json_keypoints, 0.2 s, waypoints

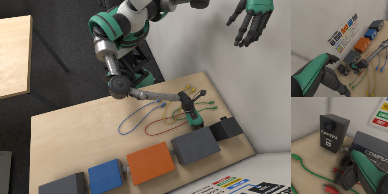R 736 -128 749, 19 33 -92, 91 -41 4, 8, tips 17 31 106, 18 63 108, 7 43 74, -10 41 64, -22 39 59. L 595 -11 1220, 4 -7 -100, -61 78 -8, 96, tips 15 12 123, 21 -106 124, 4 -106 125, -13 -107 122, -28 -104 102. Base. Camera 616 -536 1516, -25 37 -90, 75 66 6
{"right": {"points": [713.7, -167.9, 859.7, 723.4, -122.4, 748.2, 748.6, -133.6, 749.3], "thumb": [17.2, 30.7, 106.1], "index": [17.7, 62.9, 107.7], "middle": [6.6, 43.5, 74.0], "ring": [-10.4, 40.6, 64.4], "little": [-21.6, 39.1, 58.8]}, "left": {"points": [589.8, -2.7, 1339.2, 559.2, 34.5, 1215.0, 630.5, -56.6, 1224.3], "thumb": [15.1, 12.0, 123.1], "index": [21.1, -105.7, 124.2], "middle": [4.0, -106.2, 125.3], "ring": [-12.5, -106.9, 121.5], "little": [-28.1, -104.4, 102.2]}, "base": [0.0, 0.0, 0.000]}

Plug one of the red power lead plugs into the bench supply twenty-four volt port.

{"right": {"points": [714.1, -168.6, 861.2, 720.5, -122.3, 749.6, 748.8, -133.4, 750.8], "thumb": [17.2, 28.6, 106.3], "index": [17.0, 64.7, 107.7], "middle": [6.6, 43.6, 74.7], "ring": [-10.4, 40.6, 66.4], "little": [-21.3, 39.0, 59.2]}, "left": {"points": [589.8, -2.7, 1339.2, 559.1, 34.5, 1214.9, 630.4, -56.6, 1224.3]}, "base": [-0.3, -0.2, 0.000]}
